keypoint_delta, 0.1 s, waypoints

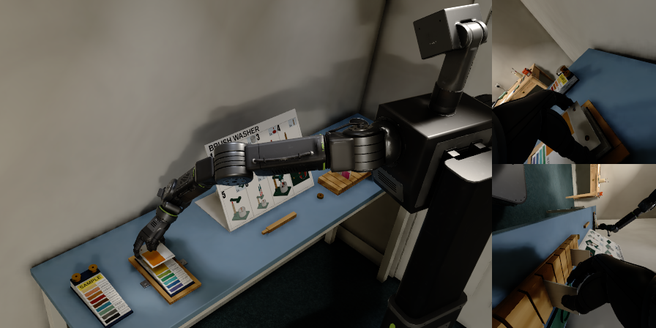R 572 1080 1616, -49 71 51, -73 0 -69, 19, tips 13 23 105, 20 55 105, 6 56 106, -8 34 56, -17 33 50. L -199 1109 1087, 1 100 1, 74 -1 68, 74, tips 13 5 104, 20 -83 105, 5 -80 105, -9 -36 48, -18 -35 44. Base. Camera 1157, 5 58 81, 100 -8 0

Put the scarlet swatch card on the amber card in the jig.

R501500500502499503496499496t500500500i500500500m500500500l500500499 L500503501488501488511498508t500489501i500506501m500503500r501502501l501501501 B500500500
